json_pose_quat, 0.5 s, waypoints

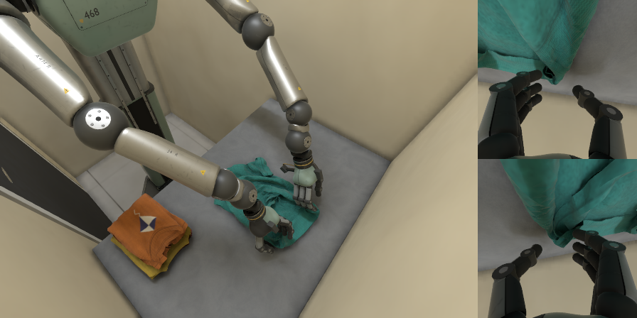R 752 -38 51, 53 11 -84, 1 99 13, 50, tips 0 -35 145, 23 33 147, 0 33 146, -23 33 147. L 760 155 58, 53 -10 -84, 1 99 -11, 50, tips 0 34 145, 23 -33 147, 0 -33 146, -23 -33 147. Base. Camera 804 -257 785, -39 41 -82, 74 67 -2
{"right": {"position": [0.752, -0.038, 0.051], "rotation": [0.273, 0.021, 0.960, 0.063], "gripper": 0.050, "thumb": [0.000, -0.035, 0.145], "index": [0.023, 0.033, 0.147], "middle": [0.000, 0.033, 0.146], "ring": [-0.023, 0.033, 0.147]}, "left": {"position": [0.760, 0.155, 0.058], "rotation": [0.275, -0.009, 0.960, -0.054], "gripper": 0.050, "thumb": [0.000, 0.034, 0.145], "index": [0.023, -0.033, 0.147], "middle": [0.000, -0.033, 0.146], "ring": [-0.023, -0.033, 0.147]}, "base": [0.000, 0.000, 0.000]}

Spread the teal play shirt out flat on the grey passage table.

{"right": {"position": [0.736, -0.051, 0.123], "rotation": [0.237, -0.116, 0.963, 0.047], "gripper": 0.051, "index": [0.023, 0.033, 0.146], "ring": [-0.023, 0.032, 0.147]}, "left": {"position": [0.747, 0.171, 0.130], "rotation": [0.242, 0.126, 0.961, -0.038], "gripper": 0.051, "thumb": [0.000, 0.035, 0.145], "middle": [0.000, -0.034, 0.146]}}
